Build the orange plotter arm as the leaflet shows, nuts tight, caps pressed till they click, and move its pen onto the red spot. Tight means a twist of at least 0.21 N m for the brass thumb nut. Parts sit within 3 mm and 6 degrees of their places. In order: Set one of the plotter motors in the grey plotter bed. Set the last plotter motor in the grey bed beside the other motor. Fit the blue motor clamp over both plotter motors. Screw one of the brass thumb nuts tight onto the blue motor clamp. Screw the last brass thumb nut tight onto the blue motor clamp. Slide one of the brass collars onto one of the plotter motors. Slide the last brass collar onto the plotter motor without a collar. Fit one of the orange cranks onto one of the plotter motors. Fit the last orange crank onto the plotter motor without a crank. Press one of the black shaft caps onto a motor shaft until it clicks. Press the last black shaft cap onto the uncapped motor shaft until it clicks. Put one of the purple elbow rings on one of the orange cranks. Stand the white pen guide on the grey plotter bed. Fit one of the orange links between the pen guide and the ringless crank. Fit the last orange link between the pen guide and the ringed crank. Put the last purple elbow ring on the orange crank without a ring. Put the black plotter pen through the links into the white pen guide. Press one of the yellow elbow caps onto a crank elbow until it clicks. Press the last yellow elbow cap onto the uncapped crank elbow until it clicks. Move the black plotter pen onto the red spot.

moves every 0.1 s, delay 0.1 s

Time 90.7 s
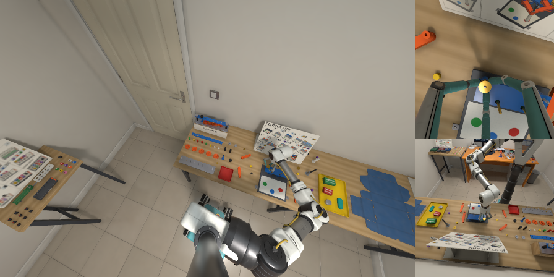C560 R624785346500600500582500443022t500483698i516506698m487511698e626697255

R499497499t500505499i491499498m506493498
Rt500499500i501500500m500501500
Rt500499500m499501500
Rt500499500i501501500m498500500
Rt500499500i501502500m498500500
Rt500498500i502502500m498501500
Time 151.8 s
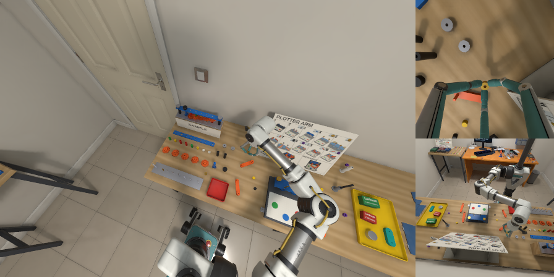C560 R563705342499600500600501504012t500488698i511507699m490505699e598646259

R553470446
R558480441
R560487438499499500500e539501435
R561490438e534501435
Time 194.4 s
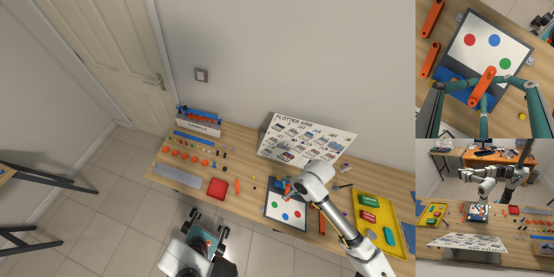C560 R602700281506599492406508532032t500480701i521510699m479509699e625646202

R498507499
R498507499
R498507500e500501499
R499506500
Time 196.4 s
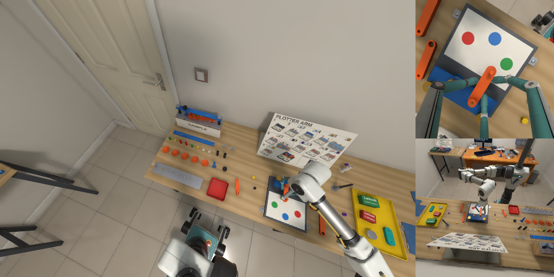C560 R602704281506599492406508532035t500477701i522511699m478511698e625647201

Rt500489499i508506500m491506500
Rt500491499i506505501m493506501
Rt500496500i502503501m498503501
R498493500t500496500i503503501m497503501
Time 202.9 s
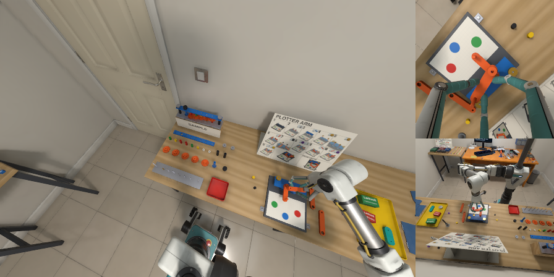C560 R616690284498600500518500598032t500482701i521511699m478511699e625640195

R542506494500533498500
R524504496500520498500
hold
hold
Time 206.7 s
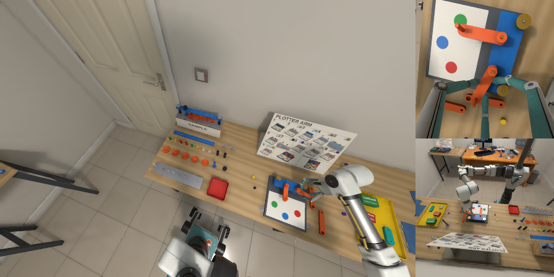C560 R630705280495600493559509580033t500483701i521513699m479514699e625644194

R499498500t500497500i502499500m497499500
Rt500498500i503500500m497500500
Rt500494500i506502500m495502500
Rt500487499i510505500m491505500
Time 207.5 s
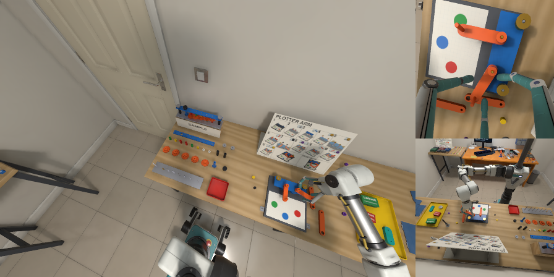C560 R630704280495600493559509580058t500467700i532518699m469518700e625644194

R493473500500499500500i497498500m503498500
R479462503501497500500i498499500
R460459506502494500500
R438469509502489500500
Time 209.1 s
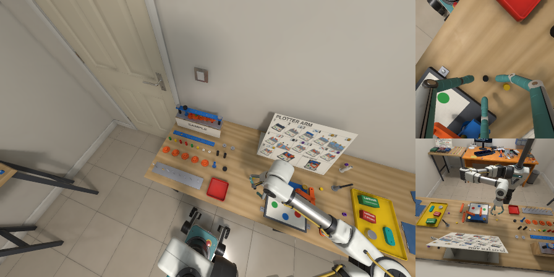C560 R568708290500600499515500599053t500467699i529516699m472516700e622640216

hold
hold
R499505500500499500500t500502500i498499500m503499500
R499511501t500508500i493496500m508496500
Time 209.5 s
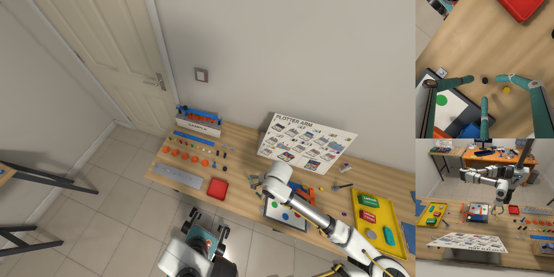C560 R567709290500600500514500599053t500467699i529516699m472516700e622640216

R499518501t500512500i490494500m510494500
R499520501t500501500i498499500m502499500
R499518500t500506499i492495498m508495498
R499514500t500503500i497498500m503499500
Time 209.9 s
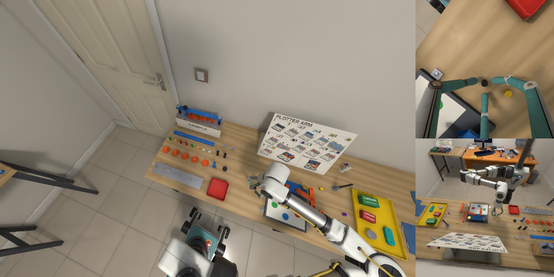C560 R567715290500600500513500599037t500475699i522512699m479512700e622643217

R499509500t500505499i494497499m506497499
Rt500500501i501501501m499500501
Rt500502500i497499500m503498500
R499499499t500507498i492495497m508495497
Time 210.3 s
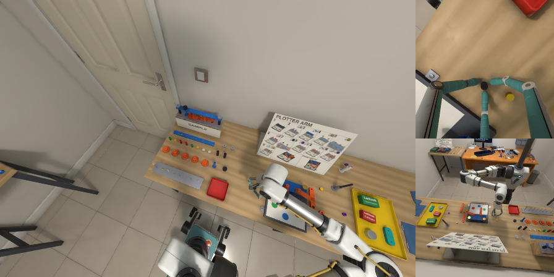C560 R567718290500600500513500599027t500479699i517510699m484509699e622645217

Rt500501500i500500501m499501500
Rt500498501i503502501
hold
Rt500501500i498499500m501499501
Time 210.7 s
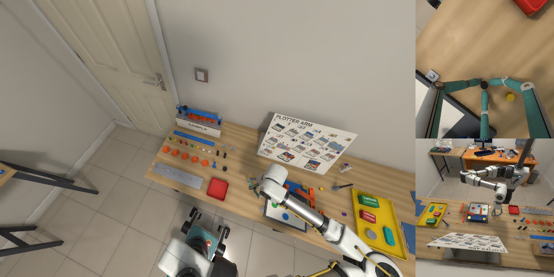C560 R567718290500600500513500599026t500481699i516510699m484510699e622645217

Rt500505500i496498500m503498500
Rm504498500
Rt500504500i496498500m504498500
Rt500505500i496498500m504498500
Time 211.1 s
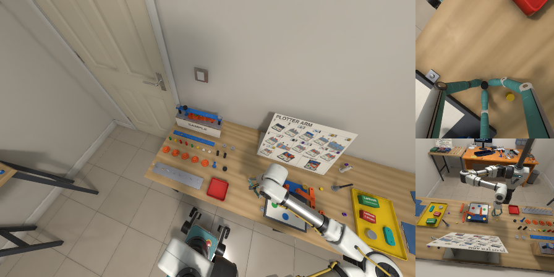C560 R567718290500600500513500599017t500485699i513508699m487508699e622645217

Ri496497500m504498500
Rt500501500i500499500m500499500
Rt500504498i493495497m507495497
Rt500510496i487492494m513492494
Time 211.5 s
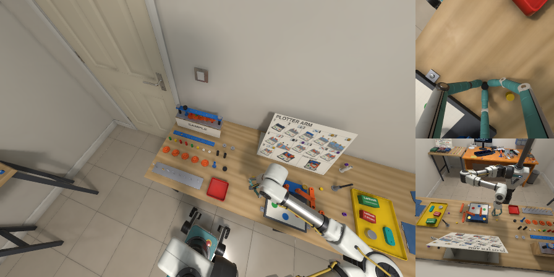C560 R567718290500600500513500599014t500487700i511507700m489507700e622645217

Rt500514494i482490492m518490492
Rt500513495m517491493
hold
Rm516490493
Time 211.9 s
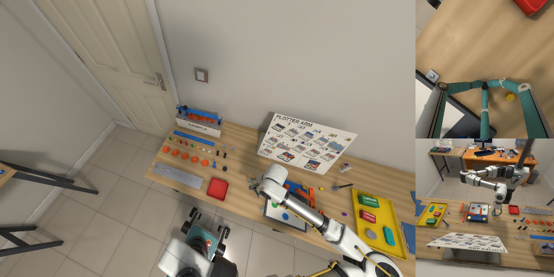C560 R567718290500600500513500599011t500489698i510507699m490506699e622645217

R500493500
R502482500
R507468500e500486493
R515456500e500481489
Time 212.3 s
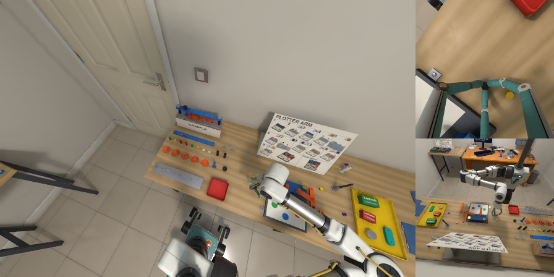C560 R568716290500600500513500599011t500489698i510507699m490506699e622644217

R528450501500501500500e501480483
R544449501
R558456502
R568466502
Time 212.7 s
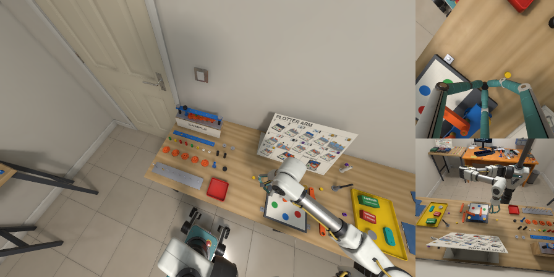C560 R578700290500600500514500599011t500489698i510507699m490506699e623638212

R569476502
R564483501500501499500
R554487501e502502488
R542490501e501500492
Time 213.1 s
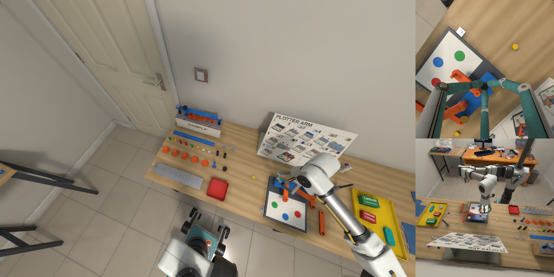C560 R602692291499600500515500599011t500489698i510507699m490506699e624638204

R528492501
R515495500t500511496m517491493
hold
hold
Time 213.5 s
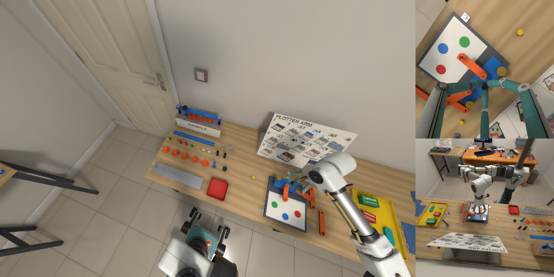C560 R609691292500600500515500599011t500489698i510507699m490506699e624638203

hold
hold
R494506497
R491512494
R491517494
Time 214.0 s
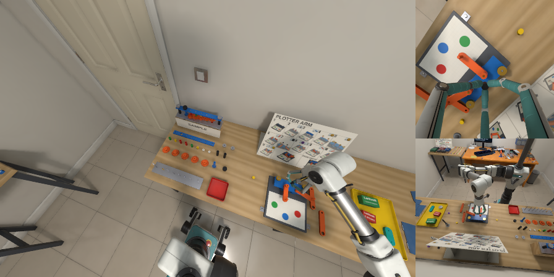C560 R609692292500600500515500599011t500489698i510506699m490506699e624638203

R493515495
R495510498
hold
R498501499
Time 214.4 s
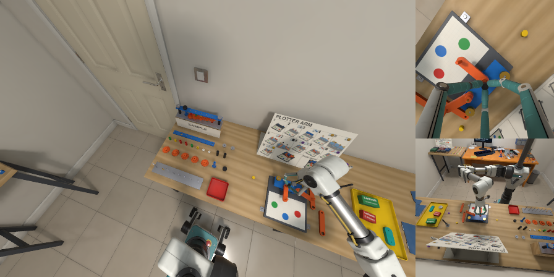C560 R607697290500600500515500599011t500489698i510506699m490506699e624640201

hold
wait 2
R499500500
R499502500
R499504500
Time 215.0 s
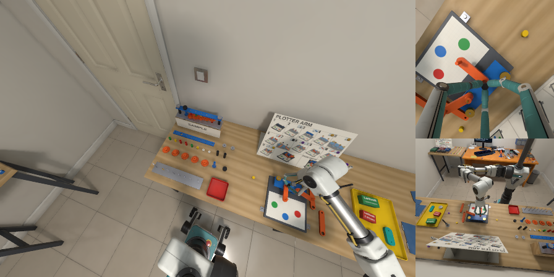C560 R607697290500600500515500599011t500489698i510506699m490506699e625640201

R499505499
R499505499
R499506499
R499505500
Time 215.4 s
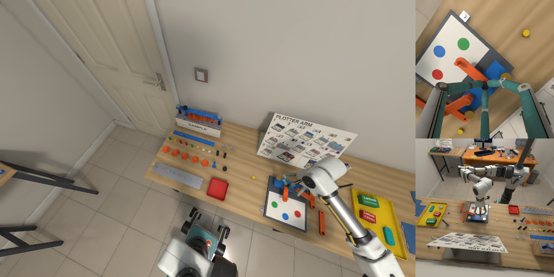C560 R607699290500600500515500599011t500489698i510506699m490506699e625641201

hold
hold
hold
Rt500509498i487492495m512494496
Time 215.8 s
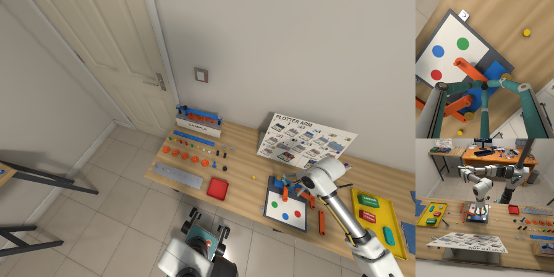C560 R607700290500600500515500599011t500488699i510506699m490506699e625642201

R499501500t500503499i496497498m504498498
Rt500499500i501500500m499500500
Rt500499500i501501500m499501500
R499500499t500498500i501501500m498501500
Rt500498500i501501500m498501500
R499498499500500500500t500495500i504502500m496503500
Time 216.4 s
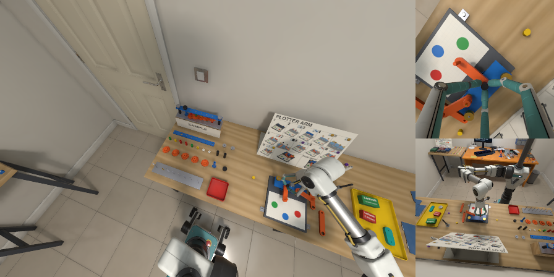C560 R607700290500600500515500599015t500486699i512508699m489507699e625642201

Ri505502500m496503500
Rm496502501
R498492500
R498480500t500499501
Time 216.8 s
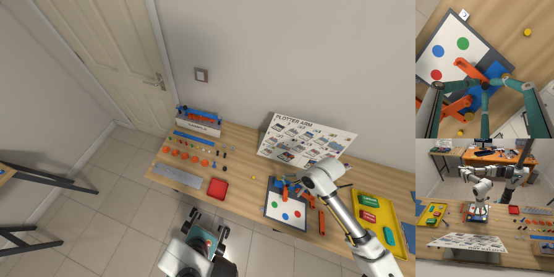C560 R607700290500600500515500599025t500481699i516510699m484510699e625642201

R498469500
R498465500e497485504
R499470499i500500501e498489502
Re498491502
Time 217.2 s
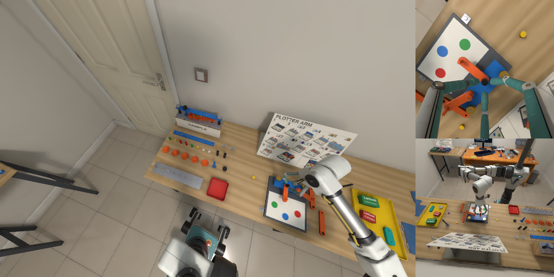C560 R607693290500600500515500599027t500480700i517510699m483510699e624639202

R498491499
hold
hold
hold
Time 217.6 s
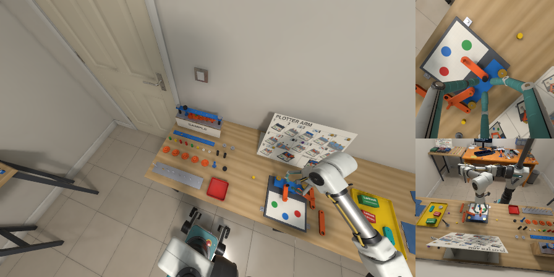C560 R607689290500600500515500599027t500480700i517510700m483510699e624637202

hold
B501495500
B503487500
B506478500
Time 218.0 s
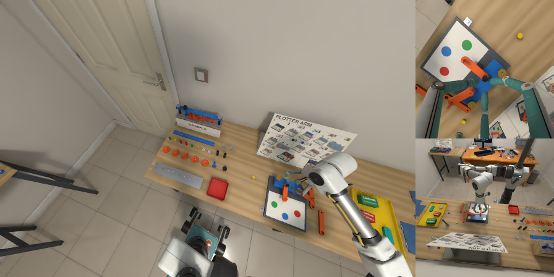C560 R608688290500600500515500599027t500480700i517510700m483510699e625637202

B508469499
B510460499
B511453500
B513447500
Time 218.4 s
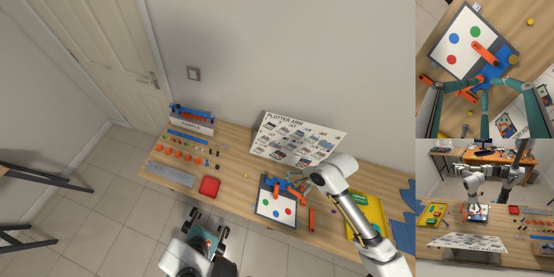C560 R609688290500600500515500599027t500480700i517510700m483510699e624637201

B515441499
B516437499
B516434499
B517433499
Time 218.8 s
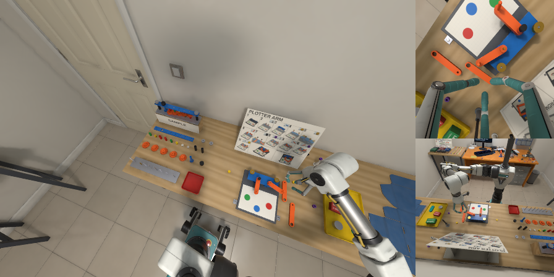C560 R609689290500600500515500599027t500480700i517510700m483510699e622637202

B517432499
B517433499
B516434499
B515437499
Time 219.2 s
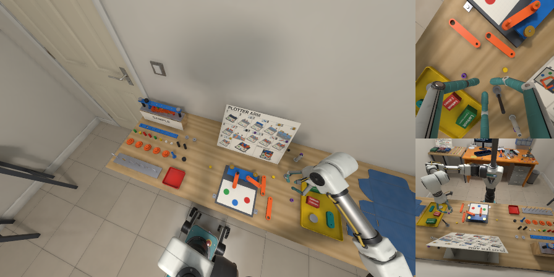C560 R608689290500600500515500599027t500480700i517510700m483510699e621637203

B514442499
B513448499
B512455499
B510462499
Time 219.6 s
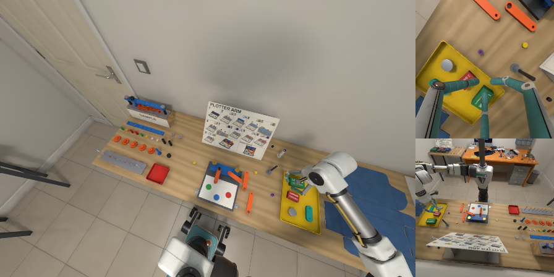C560 R606689291500600500515500599027t500480700i517510700m483510699e620637204

B507471499
B505479500
B503489500
hold
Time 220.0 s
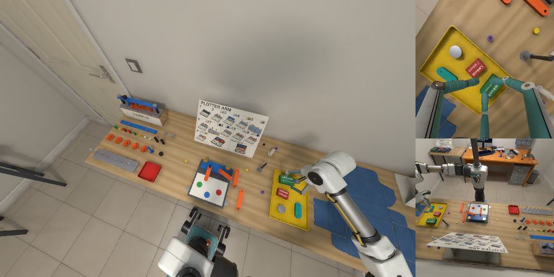C560 R605689291500600500515500599027t500480700i517510700m483510699e621636204

hold
hold
hold
hold
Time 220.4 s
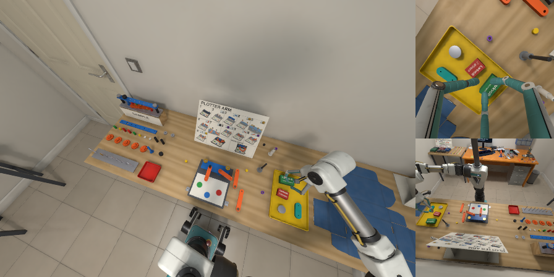C560 R606688291500600500515500599027t500480700i517510700m483510699e624636203

hold
hold
hold
hold
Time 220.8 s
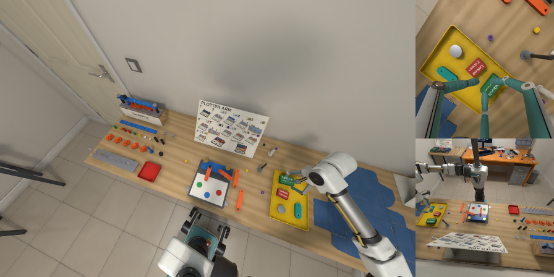C560 R607689290500600500515500599027t500480700i517510700m483510699e624637202

R497493509500496500500
R496489521500491500500
R493488538500483500500
R491492551500477500500
R489498564500472499500
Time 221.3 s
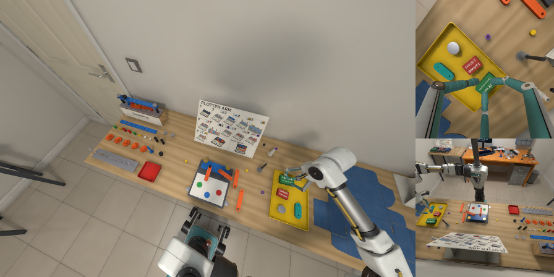C560 R606686298499600500504500600027t500480700i517510700m483510699e622635213

R488504573500469499500e478499567
R487508579501467499500e472500571
R486510581501467500500e465501574
R486511581501467500500
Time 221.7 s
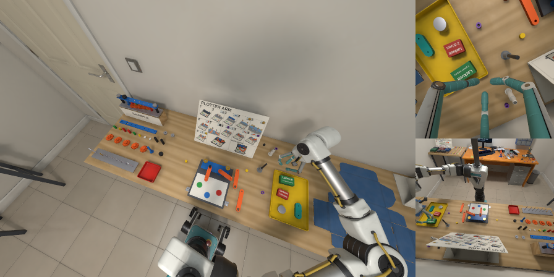C560 R603687318500600499474501597027t500480700i517510700m483510699e616634229

R487513581501467499500
R487521577502467499500
R488529570502467499500
R490538556502467499500
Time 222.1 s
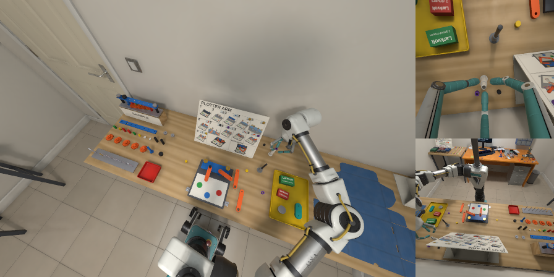C560 R599693347499600499437500578027t500480700i517510700m483510699e597637259

R493541542501469499500
R495539528501474499500
R497532517501480499500
R498520508502488499500
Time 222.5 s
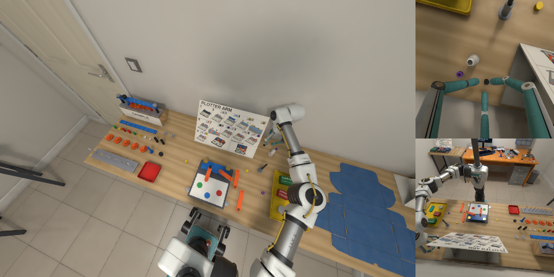C560 R597704360499600499417500555027t500480700i517510700m483510699e586642268

R499509503501494499500
hold
hold
hold
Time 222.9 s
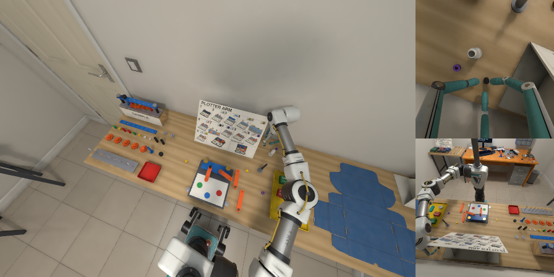C560 R597709362500600500411500546027t500480700i517510700m483510699e584645271

hold
R496505499e498501500
R495511499e499504499
R495517499501500499500
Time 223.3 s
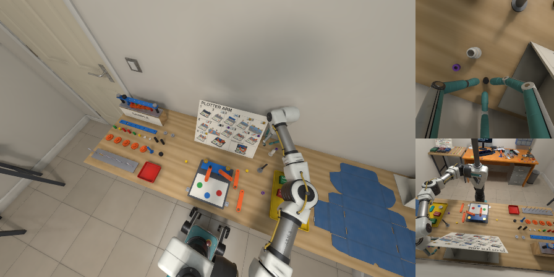C560 R597710362500600500411500546027t500480700i517510700m483510699e584645270

R496519499
R497518499
R498515499500500500500
hold
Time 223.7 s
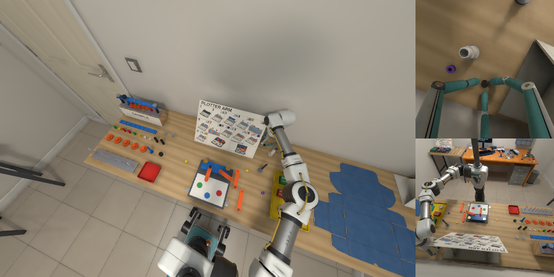C560 R596717362500600500411500546027t500480700i517510700m483510699e586648269

R498503499
hold
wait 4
R499499497
Ri501500500
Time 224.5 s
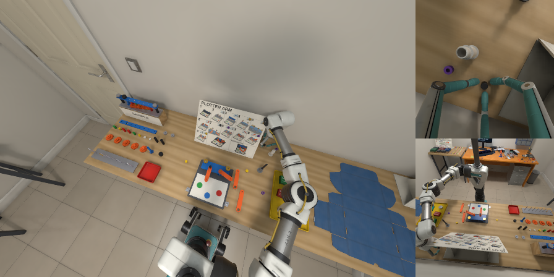C560 R596718363500600500411500546027t500480700i517510700m483510699e586649270

hold
hold
R498499499i501500500
hold
hold
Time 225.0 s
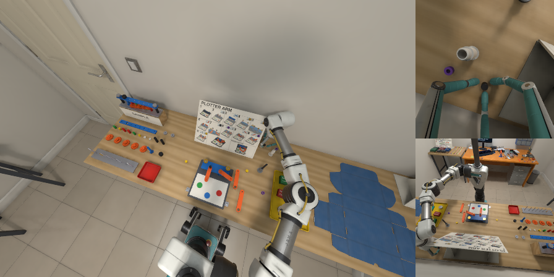C560 R596718362500600500411500546027t500480700i517510700m483510699e586649269

Rt500506500i496498500m504497500
hold
Rt500506500i495498500m504497500
Rt500506500i496497500m505498500
Rt500506500i496497500m505498500
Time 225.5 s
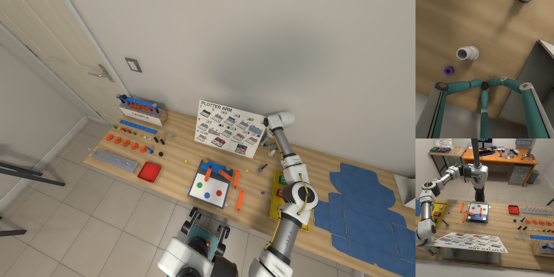C560 R596718362500600500411500546016t500486700i513508700m487507700e586649269

Rt500502500i495497500m505498500
Rt500505497i493496497m506496497
Rt500510495i487493494m512492494
Rt500515494i482491492m517489492
